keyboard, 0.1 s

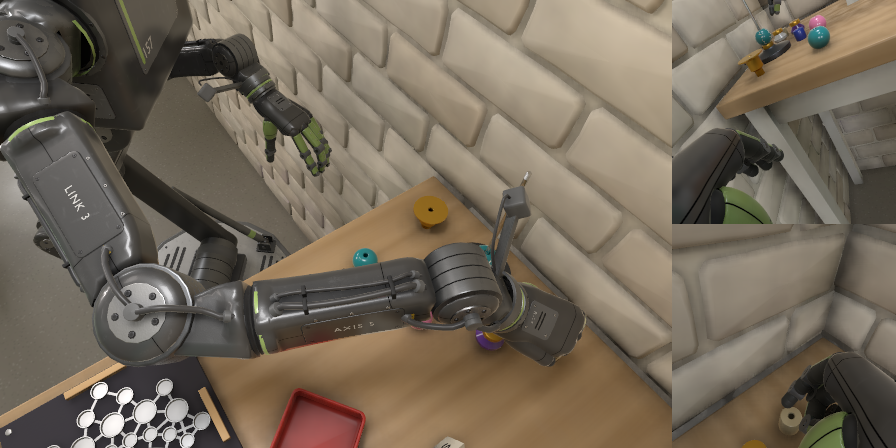R 265 567 253, 23 87 43, 88 0 -48, 36, tips 15 12 124, 15 82 125, 6 44 74, -10 41 65, -21 39 59. L -79 690 617, 13 95 -30, -82 27 50, 96, tips 15 12 123, 21 -106 124, 4 -106 125, -13 -107 122, -28 -104 102. Base. Camera 1553, 1 83 56, 100 -1 0

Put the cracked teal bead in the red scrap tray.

R> a14 f1 w18
